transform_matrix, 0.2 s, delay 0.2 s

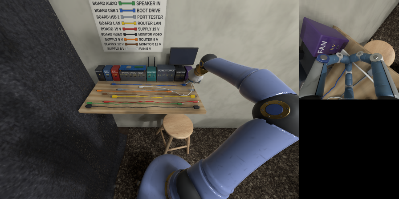R 633 -140 38, 59 -5 -80, -81 -2 -59, 0, tips 0 -5 131, 9 3 132, -9 4 133. Base. Head 0 44. Camera 22 151 440, 72 0 -69, 0 -100 0
matrix: -0.010 -0.806 0.592 0.633 -0.999 -0.021 -0.045 -0.140 0.049 -0.592 -0.804 0.038; gripper: 0.000; thumb: 0.000 -0.005 0.131; index: 0.009 0.003 0.132; middle: -0.009 0.004 0.133
base: 0.000 0.000 0.000
head: -0.001 0.767

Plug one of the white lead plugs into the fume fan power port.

matrix: 0.010 -0.767 0.642 0.634 -0.995 -0.073 -0.072 -0.142 0.102 -0.638 -0.764 0.042; thumb: 0.000 0.002 0.125; index: -0.006 -0.003 0.121; middle: 0.005 -0.003 0.121
